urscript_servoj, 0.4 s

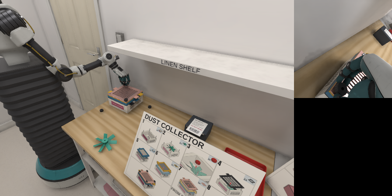R joints 21 2 77 -31 -79 61, 521 -333 114, 0 0 -100, 48 -88 0, 21, tips 15 30 124, 23 65 126, 7 67 125, -10 41 66, -22 39 59. Torso joints 452. Base. Camera -13 -1215 647, 55 63 -55, 75 -66 -1
servoj([0.3633, 0.0328, 1.3485, -0.5326, -1.3864, 1.0726])
rq_move(200)
set_thumb([0.015, 0.030, 0.124])
set_index([0.023, 0.065, 0.126])
set_middle([0.007, 0.067, 0.125])
set_ring([-0.010, 0.041, 0.066])
set_little([-0.022, 0.039, 0.059])
set_torso([0.452])
set_base([0.000, 0.000, 0.0000])

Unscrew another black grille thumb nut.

servoj([0.2340, 0.2423, 1.5819, 0.1219, -1.1821, 0.1915])
rq_move(251)
set_thumb([0.017, 0.053, 0.115])
set_index([0.021, 0.051, 0.121])
set_middle([0.006, 0.053, 0.120])
set_ring([-0.010, 0.041, 0.062])
set_little([-0.021, 0.039, 0.056])
set_base([0.000, 0.000, 0.0003])
